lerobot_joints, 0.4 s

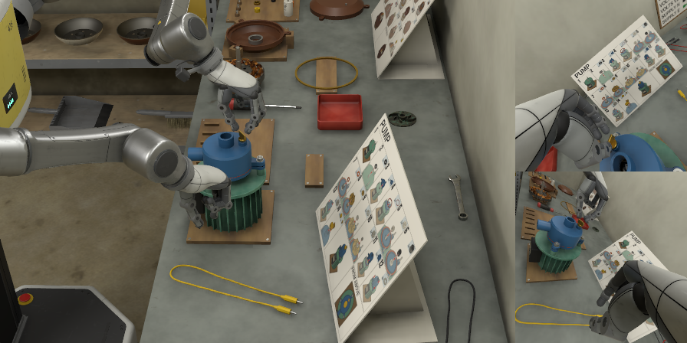R joints 94 90 -105 123 94 -30 4, 582 -328 226, 0 0 -100, 71 70 0, 9, tips 16 32 134, 17 69 136, 7 47 81, -11 44 71. L joints 98 37 -92 114 57 -75 104, 629 -46 248, -1 -1 -100, -100 4 1, 11, tips 16 -37 133, 25 -65 135, 7 -65 135, -11 -43 71. Torso joints 723. Base. Camera 798 -1569 1246, -7 80 -59, 100 6 -4
{"right_j1.pos": 94.1, "right_j2.pos": 90.4, "right_j3.pos": -104.9, "right_j4.pos": 123.3, "right_j5.pos": 93.8, "right_j6.pos": -30.0, "right_j7.pos": 4.2, "right_grip.pos": 9, "right_thumb_x.pos": 15.6, "right_thumb_y.pos": 32.5, "right_thumb_z.pos": 134.5, "right_index_x.pos": 16.5, "right_index_y.pos": 68.7, "right_index_z.pos": 135.6, "right_middle_x.pos": 7.1, "right_middle_y.pos": 47.4, "right_middle_z.pos": 80.6, "right_ring_x.pos": -11.0, "right_ring_y.pos": 43.7, "right_ring_z.pos": 71.0, "left_j1.pos": 98.1, "left_j2.pos": 36.6, "left_j3.pos": -92.2, "left_j4.pos": 113.7, "left_j5.pos": 57.4, "left_j6.pos": -74.8, "left_j7.pos": 104.1, "left_grip.pos": 11, "left_thumb_x.pos": 16.5, "left_thumb_y.pos": -37.4, "left_thumb_z.pos": 133.1, "left_index_x.pos": 25.2, "left_index_y.pos": -64.9, "left_index_z.pos": 134.9, "left_middle_x.pos": 6.7, "left_middle_y.pos": -65.0, "left_middle_z.pos": 135.1, "left_ring_x.pos": -10.8, "left_ring_y.pos": -43.3, "left_ring_z.pos": 70.9, "t1.pos": 723.3, "forward.pos": 0.0, "left.pos": 0.0, "turn_left.pos": 0.0}

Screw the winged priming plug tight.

{"right_j1.pos": 94.1, "right_j2.pos": 90.3, "right_j3.pos": -105.0, "right_j4.pos": 123.4, "right_j5.pos": 93.5, "right_j6.pos": -30.0, "right_j7.pos": 4.6, "right_grip.pos": 9, "right_thumb_x.pos": 15.4, "right_thumb_y.pos": 32.7, "right_thumb_z.pos": 134.4, "right_index_x.pos": 16.4, "right_index_y.pos": 68.6, "right_index_z.pos": 135.6, "right_middle_x.pos": 7.1, "right_middle_y.pos": 47.4, "right_middle_z.pos": 80.7, "right_ring_x.pos": -11.0, "right_ring_y.pos": 43.9, "right_ring_z.pos": 70.5, "left_j1.pos": 101.7, "left_j2.pos": 27.6, "left_j3.pos": -92.6, "left_j4.pos": 106.5, "left_j5.pos": 69.9, "left_j6.pos": -92.4, "left_j7.pos": 130.3, "left_grip.pos": 14, "left_thumb_x.pos": 15.8, "left_thumb_y.pos": -35.3, "left_thumb_z.pos": 133.8, "left_index_x.pos": 25.4, "left_index_y.pos": -66.3, "left_index_z.pos": 135.4, "left_middle_x.pos": 6.6, "left_middle_y.pos": -65.9, "left_middle_z.pos": 135.0, "left_ring_x.pos": -10.8, "left_ring_y.pos": -43.4, "left_ring_z.pos": 71.9, "t1.pos": 723.6, "forward.pos": 0.0, "left.pos": 0.1, "turn_left.pos": 0.0}
